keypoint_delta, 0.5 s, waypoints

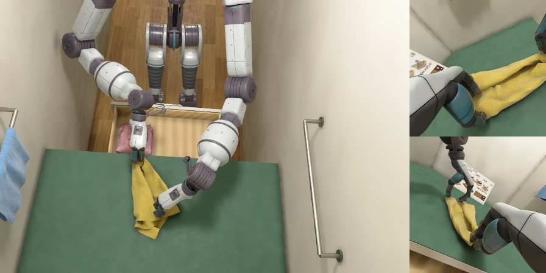R -111 1533 672, -3 94 -35, -10 -35 -93, 0, tips 16 45 153, 30 59 153, 6 66 156. L 23 1534 467, 0 100 0, 85 0 53, 52, tips 21 -22 153, 30 -94 155, 6 -94 154. Base. Camera 2385, 10 88 46, 99 -11 0

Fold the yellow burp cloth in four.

R500500500500500500500500500t508530489i498486494m501489494 L500521500496501497504501502t500500500i500501500m500500500 B500500500
